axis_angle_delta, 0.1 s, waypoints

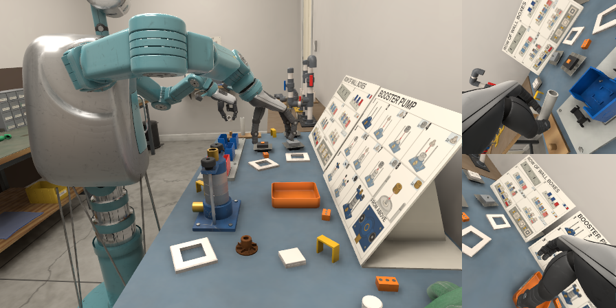R 517 -262 153, 0 0 -100, 100 0 0, 85, tips 15 -3 124, 21 97 125, 4 96 125. L 504 246 116, 14 27 -95, -97 25 -7, 6, tips 15 -32 124, 15 -61 125, 7 -45 63. Base. Camera 241 -1037 382, 19 93 -31, 97 -22 -7

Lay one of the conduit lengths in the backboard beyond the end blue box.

right position: 0.0 0.0 0.0; rotation: -0.12 0.03 0.99 0.4; gripper: 8.6; thumb: 0.0 0.0 0.0; index: 0.0 0.0 0.0; middle: 0.0 0.0 0.0
left position: -0.2 -0.9 -1.8; rotation: 0.96 -0.06 -0.29 12.3; gripper: 0.0; thumb: 0.2 -1.5 -0.5; index: 0.2 1.3 -0.5; middle: 0.0 0.0 0.0
base: 0.0 -0.1 0.0
